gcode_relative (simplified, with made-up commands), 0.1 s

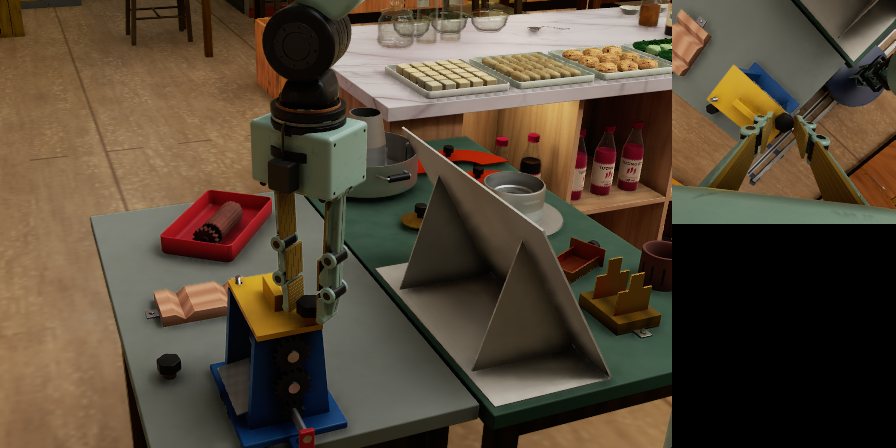R 513 -336 201, 0 0 -100, -58 82 0, 41. Base. Camera 811 558 756, -31 -85 -43, -94 34 1

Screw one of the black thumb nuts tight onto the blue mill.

G91 G1 X0.0 Y0.0 Z0.0 A0.0 B0.0 C0.2 S41.1
